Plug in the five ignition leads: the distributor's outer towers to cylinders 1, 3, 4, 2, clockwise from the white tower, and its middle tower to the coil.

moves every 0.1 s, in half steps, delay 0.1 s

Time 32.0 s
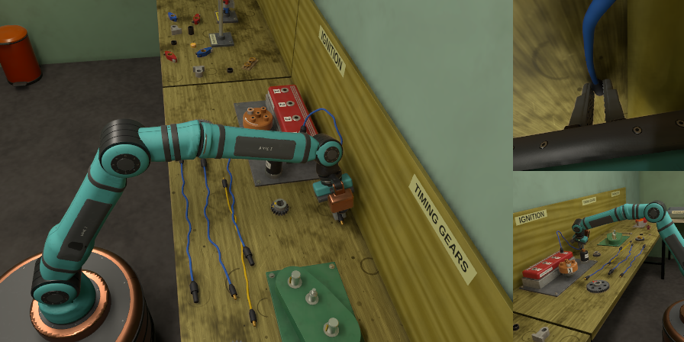C545 R570758462530590468595475519014

R447416578517514473500
R440426592522516467500
R434438600529516468500
R434444602531514469500
R434450603536514472500
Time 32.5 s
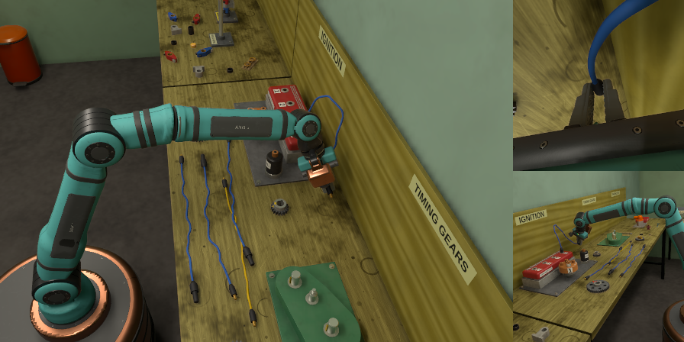C545 R559742478544586475589456505014

R435454602540512474500
R436458599543512476500
R436458597544510479500
R435460596546510484500
R437460596547508489500
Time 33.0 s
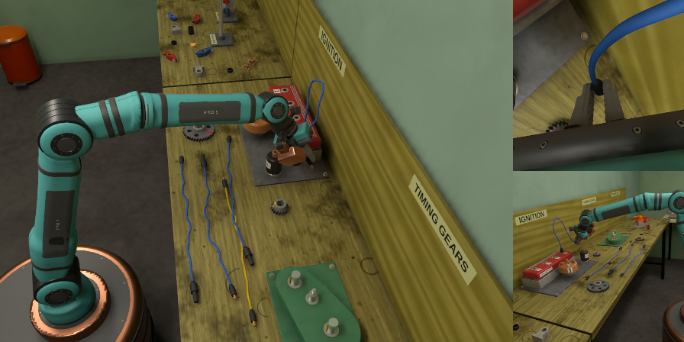C545 R546733500559581494579441481014

R437460593548508493500
R437462591548506496500
R438462590548506500500
R439464589549504503500
R441464589548502506500
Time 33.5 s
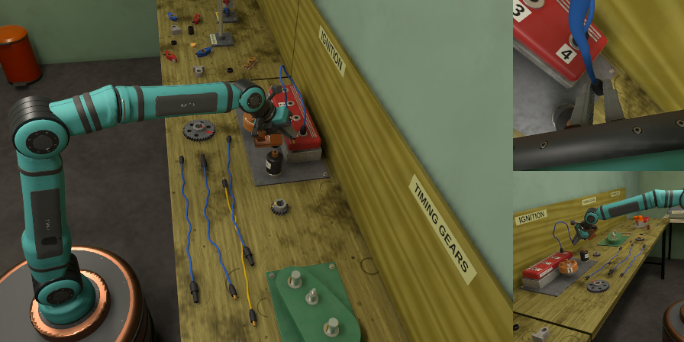C545 R532725520564575517573448456014

R440466587547502510500
R441470586546502514500
R442472586546502518500
R446478586545500521500
R449486586543498521500
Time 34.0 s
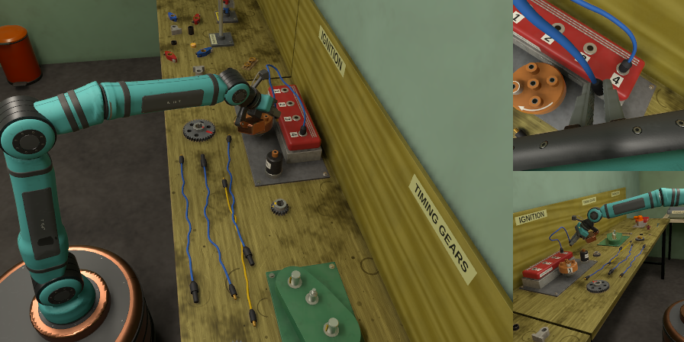C545 R520718539560569541574472439014

R463506580535498520500
R477526569527498516500
R496542551518498511500
R506544532
R506526513
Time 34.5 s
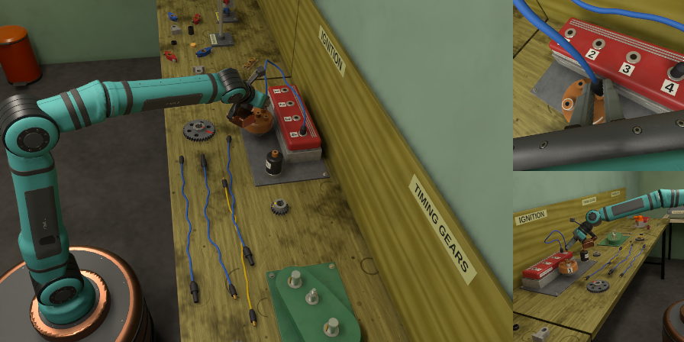C545 R513720555551565556576496436014

hold
R499500498
hold
hold
hold
